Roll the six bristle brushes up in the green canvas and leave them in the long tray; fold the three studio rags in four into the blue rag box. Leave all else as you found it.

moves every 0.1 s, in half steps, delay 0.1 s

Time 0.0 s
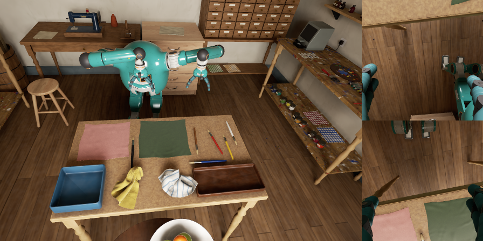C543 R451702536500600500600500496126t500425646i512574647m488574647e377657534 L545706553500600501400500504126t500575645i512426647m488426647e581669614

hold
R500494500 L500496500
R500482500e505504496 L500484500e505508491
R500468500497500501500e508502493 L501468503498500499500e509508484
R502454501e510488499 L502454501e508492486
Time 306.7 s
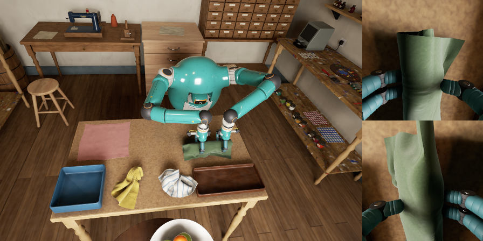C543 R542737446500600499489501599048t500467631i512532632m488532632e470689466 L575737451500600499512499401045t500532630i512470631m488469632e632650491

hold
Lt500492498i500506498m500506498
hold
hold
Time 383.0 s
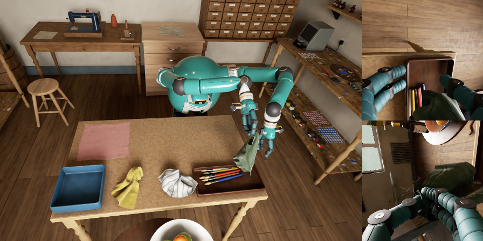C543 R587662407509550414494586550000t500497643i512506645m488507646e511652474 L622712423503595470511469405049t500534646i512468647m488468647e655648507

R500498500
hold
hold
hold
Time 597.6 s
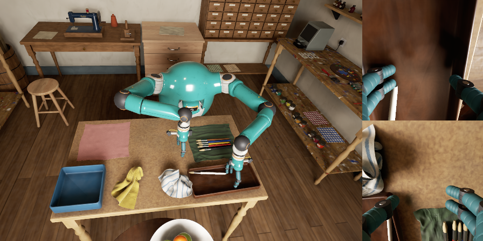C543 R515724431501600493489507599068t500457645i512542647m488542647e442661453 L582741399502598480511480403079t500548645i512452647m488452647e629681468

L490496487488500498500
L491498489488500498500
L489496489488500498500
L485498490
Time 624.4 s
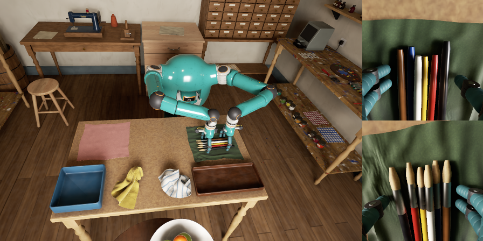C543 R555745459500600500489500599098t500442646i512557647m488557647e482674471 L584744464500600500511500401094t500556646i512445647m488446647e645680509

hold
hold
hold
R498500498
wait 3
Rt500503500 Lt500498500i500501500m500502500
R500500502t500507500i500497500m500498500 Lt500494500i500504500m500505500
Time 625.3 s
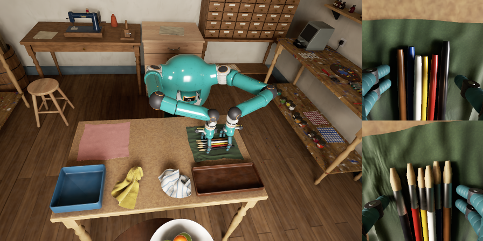C543 R555745458500600500489500599098t500442646i512557647m488557647e481674470 L584744464500600500511500401094t500556646i512445647m488445646e645680509

Rt500502500i500500499m500501500 Lt500498500i500501500m500501500
Rt500504500i500497500m500498500 Lt500496500i500503500m500503500
Rt500506500i500495500m500495500 Lt500501500i500501500m500499500
Rt500508500i500494501m500493500
Rt500497500i500499500m500501500 Lt500501500i500501500m500502500
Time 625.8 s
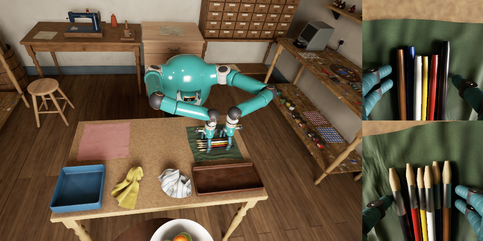C543 R555745458500600500489500599090t500448646i512554647m488555647e481674470 L584744464500600500511500401087t500552646i512448647m488448646e645680509

R500500502t500499500i500498500m500499500 Lt500496500i500504500m500505500
Rt500495500i500501500m500501500 Lt500499500i500501500m500502500
Lt500495500i500504500m500504500
Rt500501500i500499500m500498500 Lt500498500i500502500m500501500
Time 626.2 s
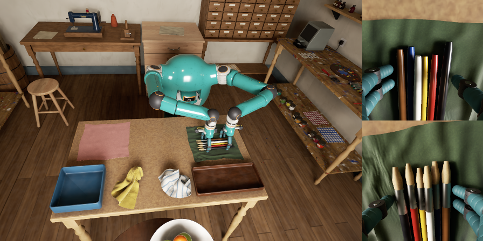C543 R555745459500600500489500599088t500447646i512552647m488553647e481674470 L584744464500600500511500401082t500550646i512450647m488451646e645680509

Rt500503500i500498500m500499500 Lt500499500m500503500
R500500502t500507500i500495500m500497500 Lm500501500
Rt500501500i500500499m500501500 Lt500499500i500503500m500503500
Rt500503500i500498500m500498500 Lt500499500i500501500m500499500
Rt500499500i500499500 Lt500497500i500502500m500501500
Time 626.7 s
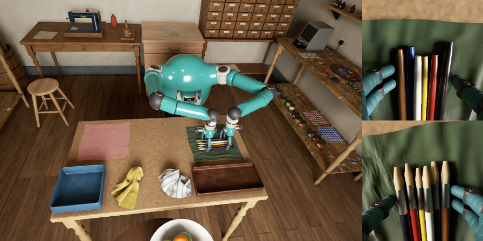C543 R555745459500600500489500599082t500451646i512549647m488552647e481673470 L584744464500600500511500401080t500549646i512452647m488453646e645680509

Rt500500499i500498500m500496499 Lt500497500i500502500m500503500
R500500502t500498500i500499500m500501500 Lt500498500m500501500
Rt500503500i500496500m500498500 Lt500498500i500502500m500503500
Rt500499500i500499500m500499500 Lt500501500i500501500m500499500
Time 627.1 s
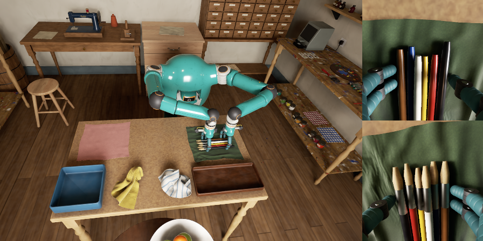C543 R554745459500600500489500599081t500451646i512548647m488550647e481673470 L584744464500600500511500401076t500547646i512454647m488454646e645680509

Rt500503500i500497500m500496500 Lt500498500i500502500m500502500
Rt500504500i500496500m500495500 Li500503500m500503500
R500500502t500506500i500495500m500495500 L500500502t500494500i500505500m500506500
Rm500496500 Li500505500
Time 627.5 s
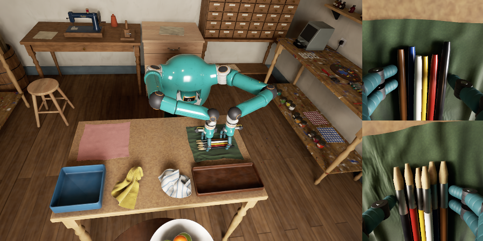C543 R554745459500600500489500599074t500454646i512544647m488545647e481673470 L584744465500600500511500401071t500545646i512456647m488457646e645680509

Rt500505500i500496500m500496500 Lt500499500i500499500m500499500
Rt500499500i500499500m500500499 Lt500500499i500501500m500501500
Rt500502500i500497500m500498500 Lt500499500
Rt500501500i500499500m500499500 Lt500497500i500504500m500503500
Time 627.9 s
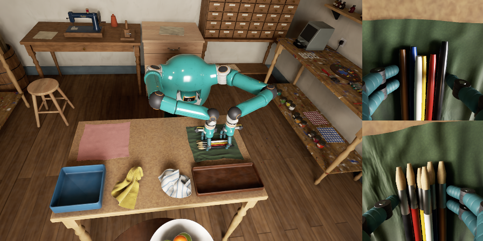C543 R554744460500600500489500599070t500456646i512543647m488544646e481673470 L584744465500600500511500401069t500543645i512458647m488458646e645680509

R500500502t500505500i500496500m500496500 Lt500496500i500503500
Rt500506500i500496500m500496500 Lt500494500i500504500m500504500
Ri500495500m500496500 Lm500504500
Rt500506499i500495500m500495500 Lt500494500i500505500m500505500
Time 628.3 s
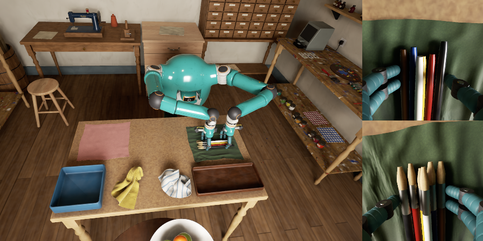C543 R554744460500600500489500599066t500459646i512541647m488542647e481673470 L584744465500600500511500401064t500540646i512460647m488460647e645680509

Rt500506499 Lt500495499i500506499m500506499
Ri500495500 Lt500495499
Rm500495500 Lt500494499
Li500504500m500505500
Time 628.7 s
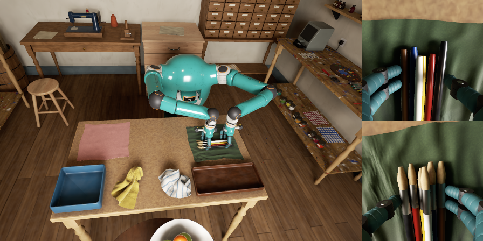C543 R554744460500600500489500599065t500460645i512541647m488541647e481673470 L584744465500600500511500401061t500539645i512461646m488461646e645680509

R500502500
hold
hold
hold
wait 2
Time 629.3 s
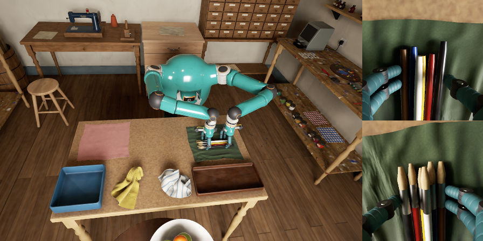C543 R554744460500600500489500599064t500460645i512541647m488541647e481673470 L584744465500600500511500401061t500539645i512461646m488461646e645680509

Li500505500
hold
hold
hold
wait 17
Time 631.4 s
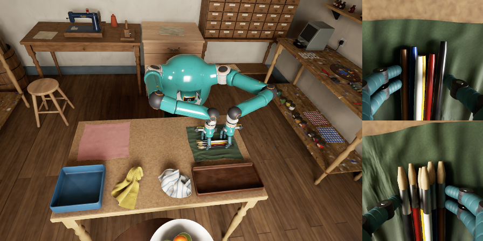C543 R554744460500600500489500599064t500460645i512541647m488541647e481673470 L584743465500600500511500401061t500539645i512461647m488461646e645680509

hold
hold
hold
hold
Lt500495500
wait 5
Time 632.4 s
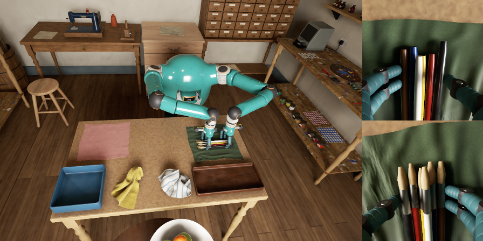C543 R554744460500600500489500599064t500460645i512541647m488541647e481673470 L584743465500600500511500401061t500539646i512461647m488461646e645680509

hold
hold
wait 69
Lt500495499
hold
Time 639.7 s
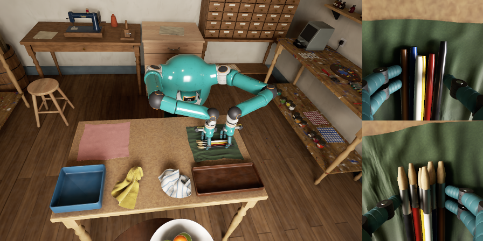C543 R554744460500600500489500599064t500460645i512541647m488541647e481673470 L584743465500600500511500401061t500539646i512461647m488461646e645680509

hold
hold
hold
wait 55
R500502500496500499500 L500502500496500499500e503492504
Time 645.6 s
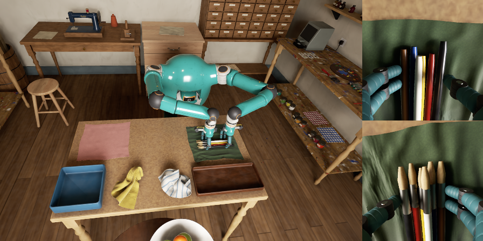C543 R554744460500600500489500599064t500460645i512541647m488541647e481673470 L584743465500600500511500401060t500539645i512461647m488461646e645680509

R500500502492500499500 L500502502492500499500
R499500504492500499500 L499500504490500499500
R499500504492500499500 L499500504492500499500
R499498504490500499500 L499500504492500499500
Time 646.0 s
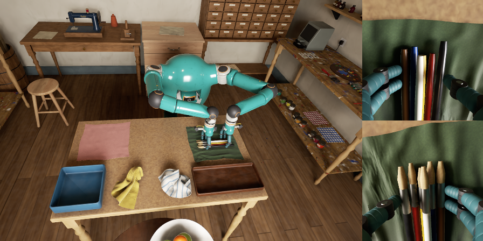C543 R554744460501600496489504599064t500460645i512540647m488540647e480672471 L584743465501600495511495401060t500538645i512462647m488462646e646678510

R499498504490500499500 L499500504490500499500
R500500502490500499500t500506500i500494500m500495500 L500500502490500499500t500494500i500505500m500505500
R500498502490500499500t500505499i500494499m500495499 L500498502492500499500t500495500i500504500m500505500
R499498504490500499500t500499501i500499500m500499500 L499498504492500499500t500501501i500501500m500500501
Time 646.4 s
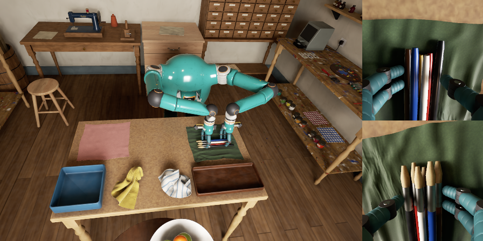C543 R554743461502599487489513599053t500465645i512535647m488536647e480670471 L584743466501599488511488401049t500533645i512467647m488467646e647678512

R499498504490500499500t500498501m500499500 L499498504492498499500m500499500
R499498504490500499500 L500498502492500499500m500499500
R499498504490500499500t500501500i500499500 L500498502492500499500t500501500m500501500
R499498504492500499500t500501500i500499500 L499498504492500499500m500501500
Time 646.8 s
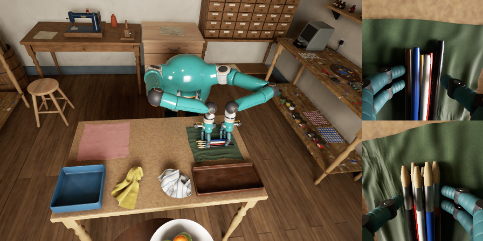C543 R554742462503598480489520597054t500464646i512535647m488535646e479668471 L584742466502598482511481402051t500535646i512467647m488466647e648678513

R499498504492500501500 L499498504492500499500t500499500i500501500
R499498504492500501500t500504500i500497500m500497500 L499500504494500499500t500495499i500503499m500503499
R499500504494500499500t500501500i500499500m500499500 L500500502494500499500t500499500i500501500m500501500
R500500500496500499500m500499500
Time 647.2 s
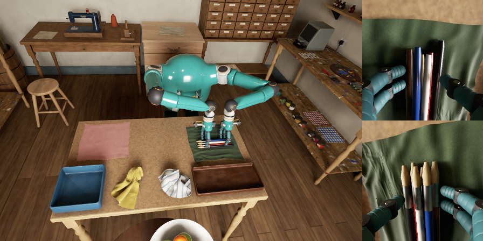C543 R554742462503597474489526596050t500466646i512533647m488533646e480667472 L584742467503597476511476403047t500532645i512468646m488468646e649677514

L500500500
hold
hold
R501502496508500501500t500497500i500502500m500502500 L501500496506500501500t500503500i500497500m500497500
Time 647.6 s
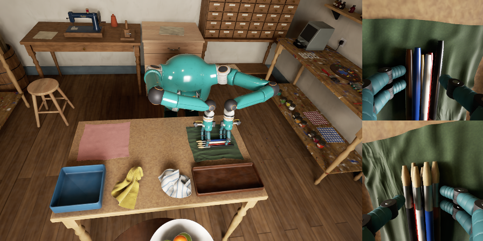C543 R554742462503596474489527596051t500466646i512533647m488533646e480666472 L584742467503597476511476404049t500533645i512468647m488468647e649677514

R501504492514500502500t500496500i500504500m500504500 L501502492512500502500t500504500i500496500m500496500
R501504490518500502500t500496500i500505500m500504500 L502502488514500502500t500506500i500495500m500494500
R501504492518500502500t500497500m500504500 L501504490514500502500t500504500m500496500
R501506492518500502500t500498500 L501504492516500502500t500503500i500497500m500497500
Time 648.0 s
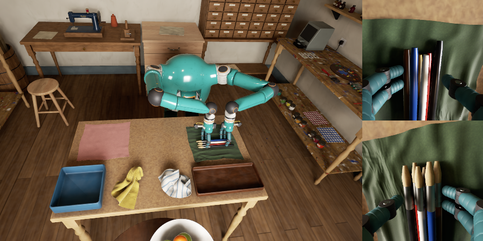C543 R554743461501599484489516598058t500462646i512537647m488537646e480668471 L584742465502599484511484402057t500538645i512464647m488464647e648678513

R501506494518500500500t500498500i500502500m500502500 L501506494518500502500t500502500i500497500m500498500
R501506494518500500500 L501506494518500502500i500498500
R501506496516500502500t500500499i500499500m500499500 L501506496518500502500t500499500i500501500m500501500
R502504498510500501500t500501500i500499500m500499500 L500504498512500502500t500499500i500501500m500501500
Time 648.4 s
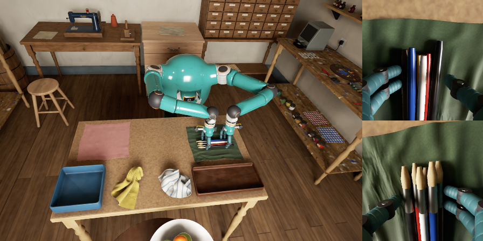C543 R554744460501600497489503599062t500460646i512539647m488539646e480672471 L584743464500600497511497401062t500540645i512461646m488461647e645679510

R502502502i500499500m500499500 Lt500498500i500503500m500503500
R500500502t500504500i500497500m500497500 L500500502t500496500
R500500502500500500500t500507499i500495499m500495499 L500500502t500493499i500505499m500505499
R500500502 L500500502t500498500i500502500m500502500
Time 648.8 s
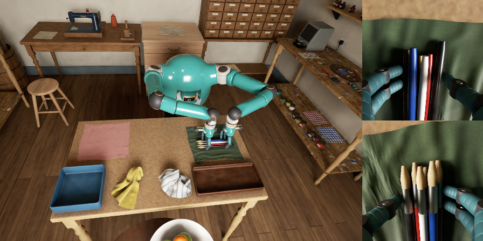C543 R555744460500600500489500599056t500463645i512536647m488537646e481673470 L584744465500600501511501401055t500536645i512464646m488464646e644680508

Rm500496500 L500500502t500497500i500503500m500503500
R500500502t500505500i500495500m500495500 L500500502t500495500i500505500m500505500
R500500502 L500500502t500498500i500503500m500503500
R500500502 L500500502t500498500i500501500
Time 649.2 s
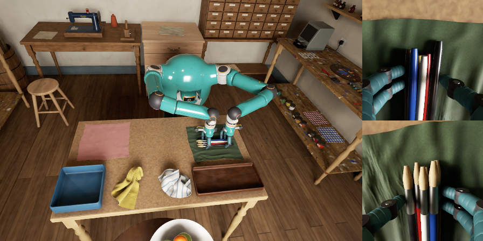C543 R555744461500600500489500599049t500467645i512533646m488533646e481673470 L584744465500600501511501401048t500533645i512468646m488467646e645680509

Rt500505500i500495500m500495500 L500500502t500496499i500503500m500503500
Rt500506499 Lt500493498i500504499m500505499
Rt500499500i500499500m500499500
R498502500t500498500 Lt500502500i500500501m500501500
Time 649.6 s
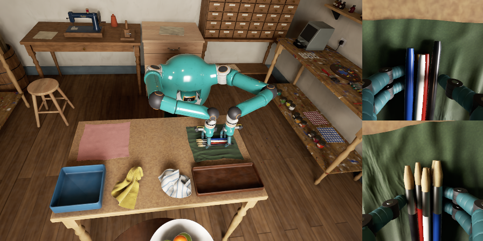C543 R555744461500600500489500599047t500469645i512532646m488532646e481673470 L584744465500600501511501401045t500530645i512469646m488469646e645680509

Lt500503502i500500501
R500502500 Lt500503502
Lt500501501
hold
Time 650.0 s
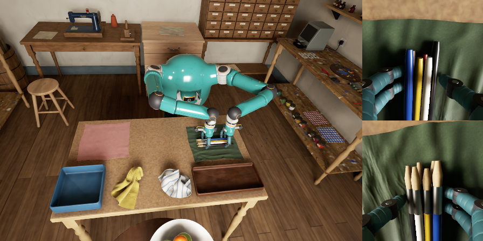C543 R554744461500600500489500599049t500467645i512532646m488532646e481673470 L584744465500600501511501401047t500533646i512469647m488469646e645680509

hold
hold
hold
hold
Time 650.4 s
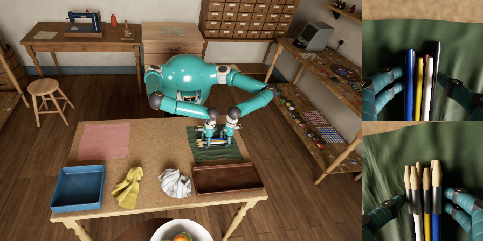C543 R554744461500600500489500599049t500467645i512532646m488532646e481673470 L584744465500600501511501401046t500532646i512469647m488469646e645680509

hold
hold
Rt500499500i500501500m500501500 L500500502t500501500i500499500m500499501
R500500502t500498500i500503500m500503500 Lt500503500i500497500m500497501
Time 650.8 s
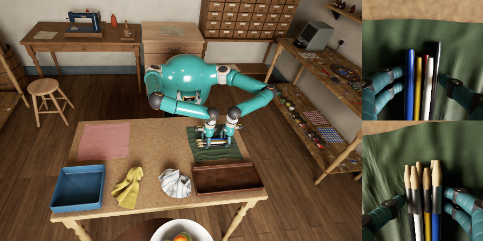C543 R554744461500600500489500599049t500466645i512532646m488532646e481673470 L584744465500600501511501401047t500532646i512469647m488469646e645680509

L500500502m500498500
R500500502t500497500i500503500m500503500 L500500502t500503500i500497500m500497500
R500500502 L499500504
R499500504t500497500i500503500m500503500 Lt500502500i500497500m500497500
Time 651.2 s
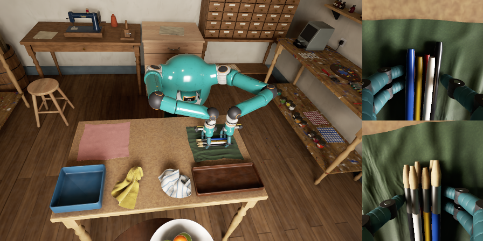C543 R554744462500600500489500599054t500464645i512535646m488535646e481673470 L584744466500600501511501401053t500535646i512466647m488466647e645680509

L500500502
R500500502502500500500t500497500i500503500m500503500 L500500502t500503500i500497500m500497500
R500500502 L499500504
R500500502t500497500i500503500m500503500 Lt500503500i500497500m500497500
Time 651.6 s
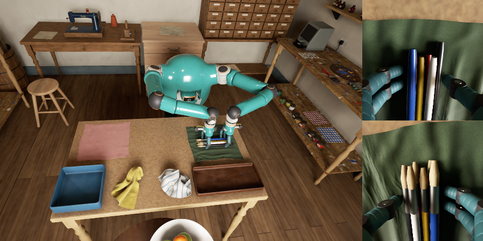C543 R554744462500600501489499599059t500461645i512537646m488537646e480673470 L584744467500600501511501401057t500537646i512464647m488464647e645679509

R500496502 L500496500
R500490500498500500500t500497500i500503500m500503500 L500490498498500500500t500503500i500497500m500497500
R498484498 L500484498
R498480500t500497500i500503500m500503500 L500480500t500503500i500497500m500497500
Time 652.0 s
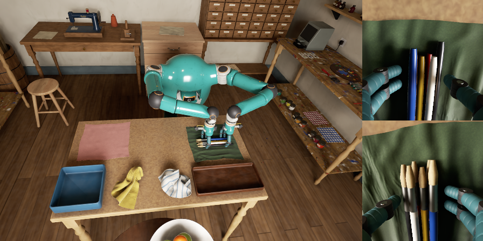C543 R554743462500600500489500599065t500459645i512540646m488540646e480673470 L584742466500600500511500401062t500540646i512461647m488461647e645679509

R498478500 L502478500i500497500
R498478500t500497500i500503500m500503500e499480504 L502478500t500503500i500496500m500496500e500480502
R498478500 L500480500m500497500e500484502
R498480498t500501500i500499500m500499500 L500480498t500499500i500501500m500501500
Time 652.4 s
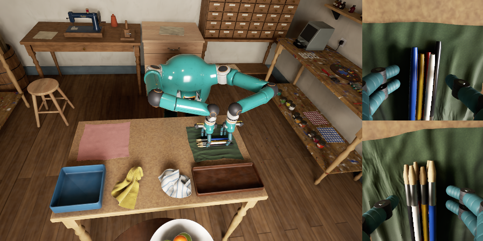C543 R554738462500600500489500599070t500456645i512543646m488543646e480670471 L584738467500600500511500401068t500543646i512458647m488458647e645676510

R500488486t500506500i500496500m500495500 L504488486t500499500
R502496472t500504500m500496500 L504494472t500496500i500504500m500504500
R500500466i500498500m500498500 L504498466i500502500m500502500
R501498464t500506500i500495500m500495500 L507498465t500493499i500505499m500504499
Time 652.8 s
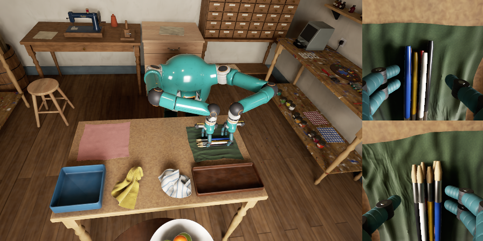C543 R554736458500600500489500599064t500459645i512540646m488540646e480668471 L584735463500600500511500401065t500541646i512459647m488460647e644675509

R501498464t500501500i500499500m500499500 L507498465t500500499i500501500m500500499
R501498464t500504500i500496500m500496500 L504500466t500496500i500503500m500503500
R501498464t500503500i500497500m500497500 L504500466t500497500i500503500m500503500
R500498466t500502500i500498500m500498500 L506500467t500495500i500505500m500505500
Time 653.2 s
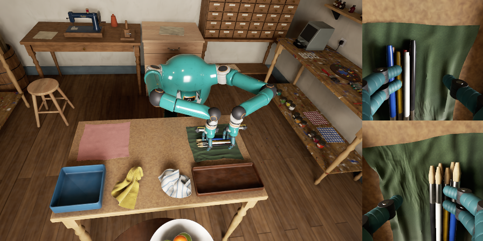C543 R554736449500600500489500599056t500463645i512537646m488536646e482670471 L586735454500600500511500401057t500537645i512463647m488462646e641677505

R500504470t500506499i500496500m500496500 L506504471t500495500i500505500m500505500
R499510474t500505500i500495500m500495500 L503508474t500495500i500505500m500505500
R499512476 L503512476i500505500m500505500
R499512474t500504500i500495500m500495500 L503512476t500496500i500505500m500505500
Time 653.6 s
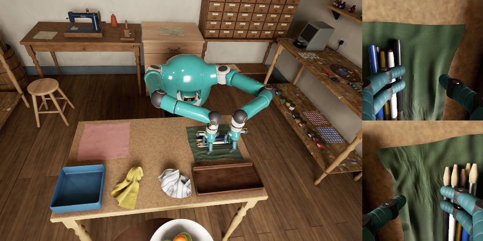C543 R553737444500600500489500599048t500468645i512533646m488533646e483671471 L587736449500600500511500401048t500532645i512467647m488467646e639677503

R499512474t500503500i500495500m500495500 L503512476t500497500i500505500m500505500
R499510476t500502500i500499500m500499500 L503512476i500502500m500501500
R501510476t500505499i500496499m500497499 L503512476t500494499i500504499m500504499
R501512478t500500501i500499500m500500501 L503512478t500499500i500501500m500500501
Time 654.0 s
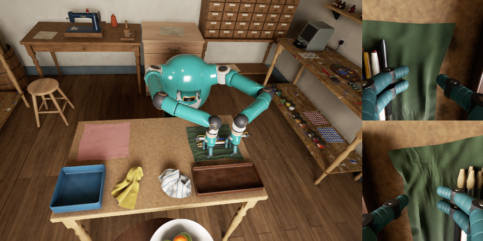C543 R553739438500600500489500599041t500471645i512529647m488529646e486674471 L587739444500600500511500401040t500529645i512472647m488471646e636679501

R500508486t500503500i500497500m500497500 L502506486t500497500i500503500m500503500
Rt500501501 L501502496t500500501
Rt500503500m500498500 Lt500498500
Rt500506498i500496499m500496499 Lt500494499i500504499m500504499
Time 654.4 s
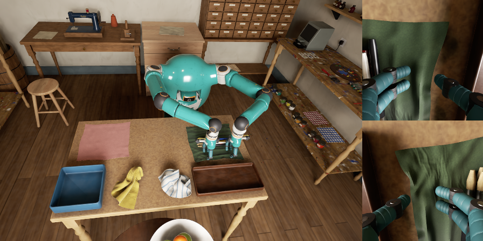C543 R553741436500600500489500599036t500474645i512526646m488527646e487675471 L587740441500600500511500401035t500526645i512475646m488474646e635680500

R500500498t500499500i500499500m500499500 L500502498t500501500i500501500m500501500
R501506494t500499500 L501506494t500502500i500499500
R501512492t500497501 L501512492i500499501
R501516492 L501514490
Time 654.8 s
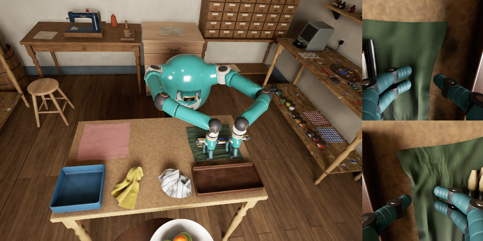C543 R553742435500600500489500599034t500475645i512525646m488525646e488676472 L587741440500600500511500401034t500526645i512475646m488475646e634681499

R503514492 L501514490
R503512494 L501512494
R500508498 L500510498
R500508500 L500508500
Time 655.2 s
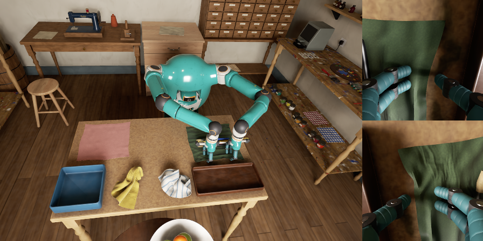C543 R553744434500600500489500599034t500474645i512525646m488525646e489678472 L588744439500600500511500401034t500526645i512475647m488475646e633682498

R500508500 L498508500
R500508500 L498508500
R500508500t500502500i500498500m500498500 L500508500i500501500
Rt500504499 L500508502t500497499i500503499m500502499
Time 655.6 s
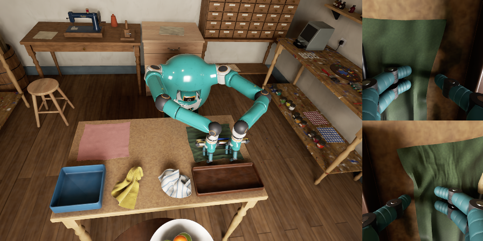C543 R553745434500600500489500599034t500474645i512525646m488525646e489678472 L588745439500600500511500401034t500526645i512476646m488475646e633683498

R500508502t500508498i500495499m500495499 Lt500493498i500506499m500505499
Rt500511497i500492498m500492498 L500506502t500489497i500508498m500508498
R500508502 L500506502t500492498i500507499m500506499
R500506502t500509497i500491498m500491498 Lt500502502i500498501m500499501
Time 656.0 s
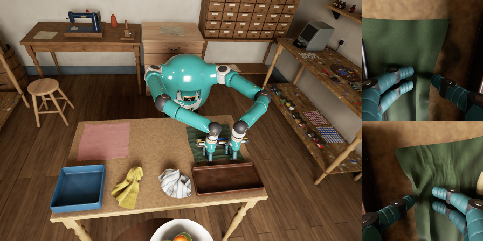C543 R553746435500600500489500599019t500484643i512520645m488520645e489678472 L587745440500600500511500401019t500517643i512481645m488481645e634683499

Rt500507498i500493499m500493499 L500504500t500502501i500500501m500499501
R498504500i500494499m500494499 L500504502t500497500i500503500m500503500
R498504502t500504500i500495500m500495500 Lt500490497i500507499m500507499
R498504502t500503500i500496500m500495500 L501504504i500507499
